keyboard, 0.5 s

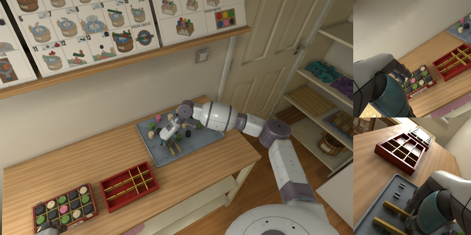R -31 987 661, 0 100 0, -88 1 -47, 2, tips 21 45 153, 34 67 155, 10 67 155. L -308 693 92, 1 100 1, 48 0 -88, 119, tips 21 14 152, 30 -130 154, 6 -130 154. Base. Camera 1024, 1 75 66, 100 -1 0

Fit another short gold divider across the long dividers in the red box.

R> a7 r51 s10 x2 thumb 2 19 -6 index -2 -4 -2 middle -1 -9 -4
